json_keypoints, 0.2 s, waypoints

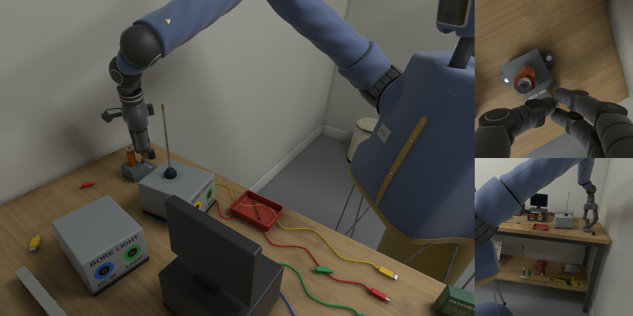R 891 -133 72, 1 -20 -98, 28 -94 19, 0, tips 0 -8 175, 15 9 177, -15 6 177. Base. Camera 715 666 552, -13 -83 -55, -99 13 3
{"arm": {"points": [889.7, -109.0, 189.9, 888.1, -123.5, 70.4, 893.7, -142.3, 74.3], "thumb": [0.0, -8.4, 175.2], "index": [15.2, 9.0, 177.4], "middle": [-15.2, 6.2, 176.9]}, "base": [0.0, 0.0, 0.000]}

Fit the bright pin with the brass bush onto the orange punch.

{"arm": {"points": [889.6, -109.4, 193.9, 888.0, -123.9, 74.3, 893.6, -142.7, 78.2], "thumb": [0.0, -4.3, 174.2], "index": [15.2, 5.8, 176.1], "middle": [-15.2, 4.4, 176.4]}, "base": [0.0, -0.1, 0.000]}
